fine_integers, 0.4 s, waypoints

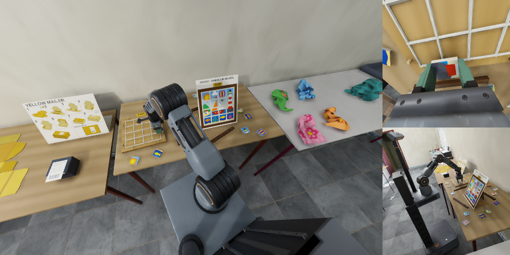R 569 75 55, 0 -1 -100, 98 -20 0, 48. Base. Camera 5 131 753, 53 -29 -80, -48 -88 0
56940,7469,5522,24282,19847,-110,4825,0,0,0

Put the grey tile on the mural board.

57274,7691,5489,24277,19859,-70,4218,2,0,-1
